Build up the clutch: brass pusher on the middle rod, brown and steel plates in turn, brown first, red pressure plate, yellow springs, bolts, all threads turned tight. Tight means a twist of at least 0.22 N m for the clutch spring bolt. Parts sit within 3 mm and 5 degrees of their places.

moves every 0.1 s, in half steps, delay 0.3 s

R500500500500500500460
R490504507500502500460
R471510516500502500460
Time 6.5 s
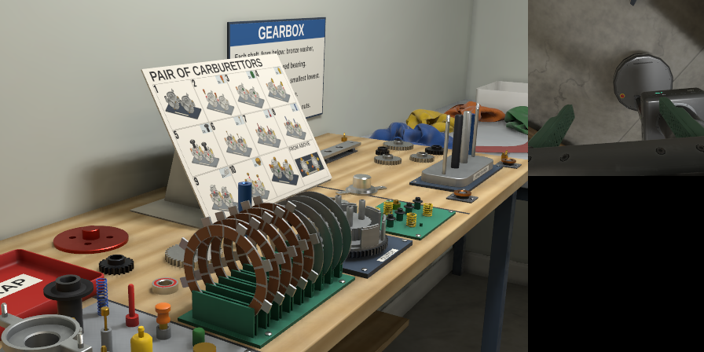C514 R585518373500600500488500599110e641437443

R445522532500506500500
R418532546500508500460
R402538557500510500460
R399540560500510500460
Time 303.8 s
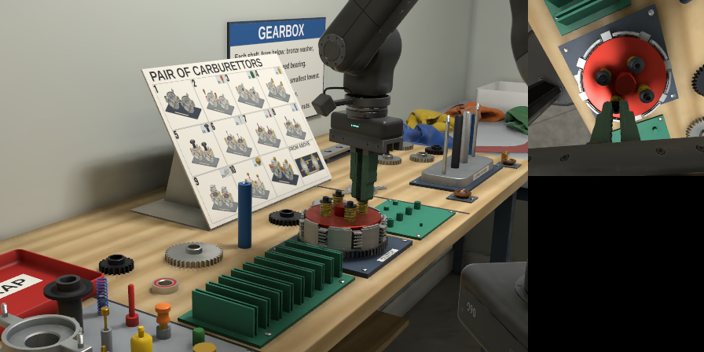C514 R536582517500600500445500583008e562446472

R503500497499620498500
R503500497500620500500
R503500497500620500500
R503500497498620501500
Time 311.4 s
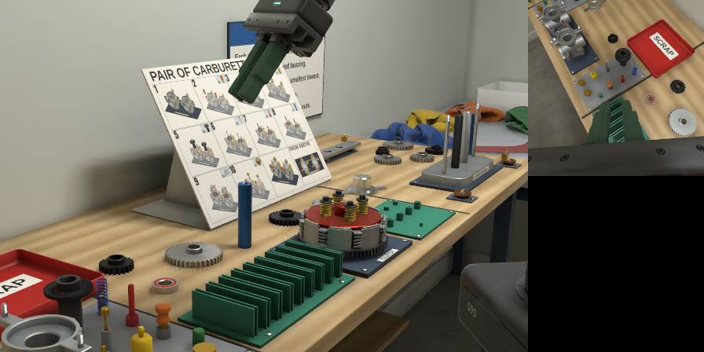C514 R489534459448580470452502588015e593437446

R498500499
hold
hold
hold
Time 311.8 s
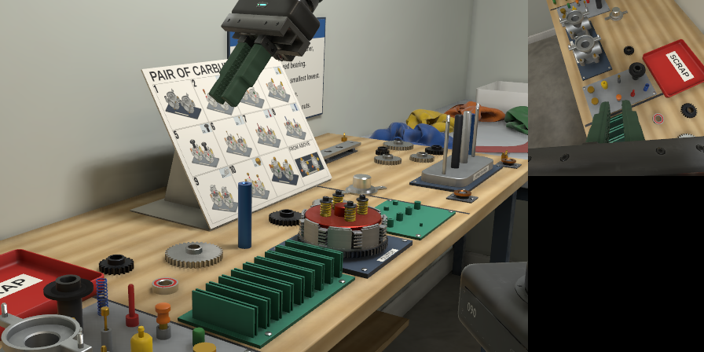C514 R484534451450577461438500579015e588437446

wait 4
R512500520501510498500
R526500540503522495500
R545500570504538491500
R558500596505552488500
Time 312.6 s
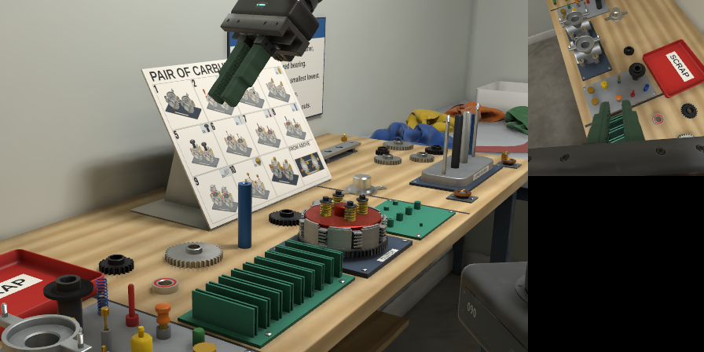C514 R484534452450577461439500579015e587437447

R566502608506560486500
R569502611506562484500
R569502611506562486500
R569502611509562487500
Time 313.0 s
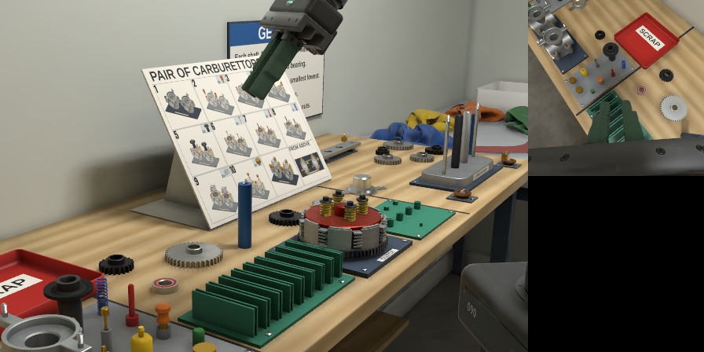C514 R495534469446582480467501594015e596437445

R571502611507560490500
R572500613508558491500
R572500613509558495500
R571500611510558499500
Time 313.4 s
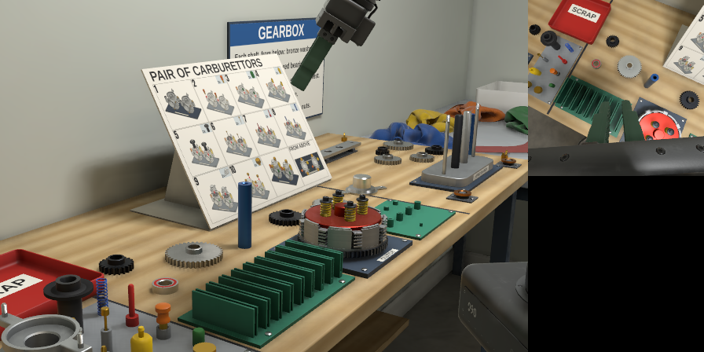C514 R508534490450587504506499600015e603438441

R573500610509558502500
R573498610509556502500
R573498610511554501500
R573498608511554503500
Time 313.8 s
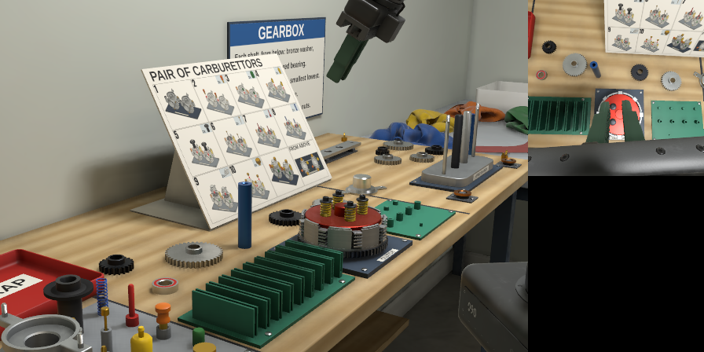C514 R523534514460587528547493588015e603438439

R573498608510552505500
R574496608510548507500
R574496608513546509500
R574498606513544511500
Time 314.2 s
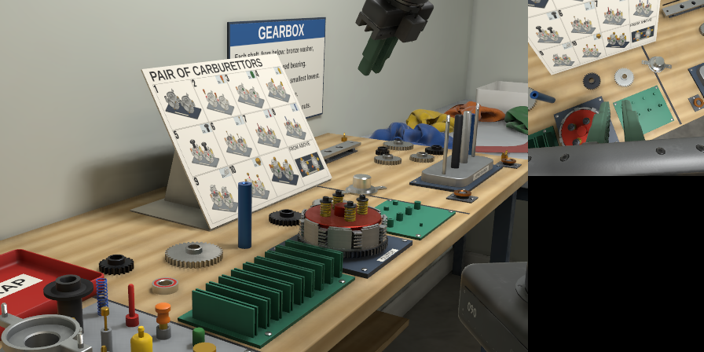C514 R541534540475584549581490558015e596437443

R572496606512544511500
R571496602512544511500
R563496588511536509500
R548498567510528505500
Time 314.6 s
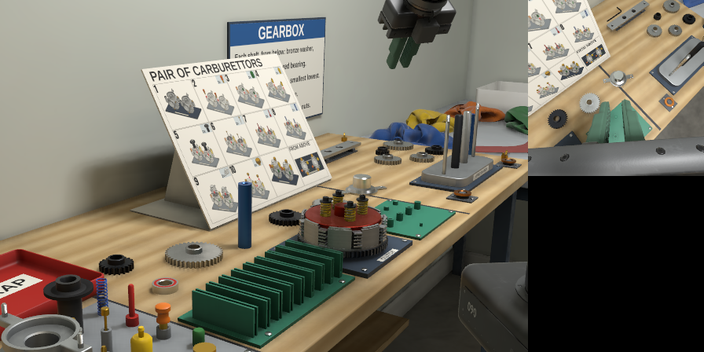C514 R557534563487578561596494527015e589438453

R530496541507518504500
R514496521503510503500
R506496507
R501498502502502499500
